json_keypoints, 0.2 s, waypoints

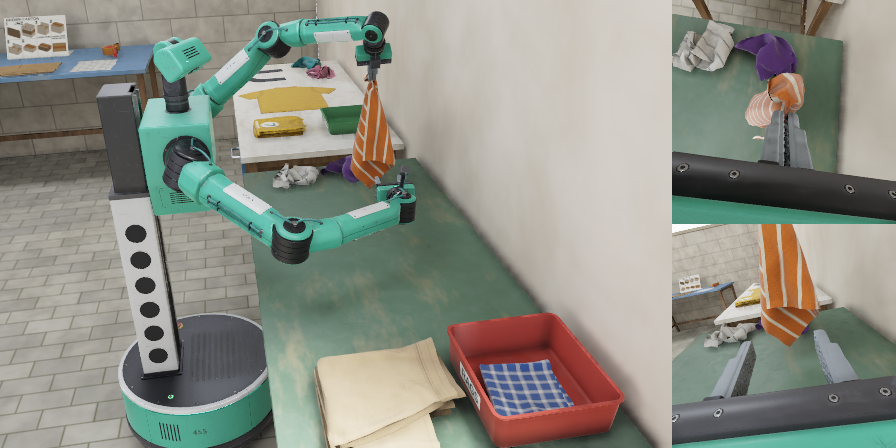R 680 -169 182, 3 100 2, 100 -3 -1, 60. L 686 87 448, 6 53 -85, 100 -6 4, 2. Base. Camera 226 -1994 968, 14 88 -45, 99 -17 -3
{"right": {"points": [676.8, -288.7, 179.8, 640.1, -167.7, 182.3, 720.2, -169.9, 181.8]}, "left": {"points": [678.3, 23.5, 549.4, 697.0, 86.3, 448.2, 674.6, 87.7, 447.4]}, "base": [0.0, 0.0, 0.000]}

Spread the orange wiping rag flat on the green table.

{"right": {"points": [676.7, -288.6, 180.0, 639.9, -167.5, 182.4, 720.1, -169.8, 182.0]}, "left": {"points": [680.5, 10.9, 537.8, 697.1, 87.5, 446.3, 676.7, 88.8, 446.0]}}
